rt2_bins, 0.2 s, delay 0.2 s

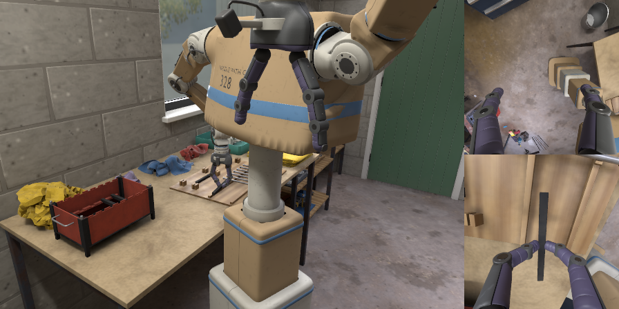R -120 -401 71, 0 0 -100, -51 86 0, 4, tips 0 -10 145, 0 11 146. L 320 360 560, 0 0 -100, 0 -100 0, 126, tips 0 75 146, 0 -74 147. Base. Camera 621 669 672, -56 -76 -34, -80 59 1

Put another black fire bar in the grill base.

0 145 117 143 128 128 142 255 128 128 128 128 128 128 128 128 128 128 128 128 0 128 128 128 128 128 128 128 128 128
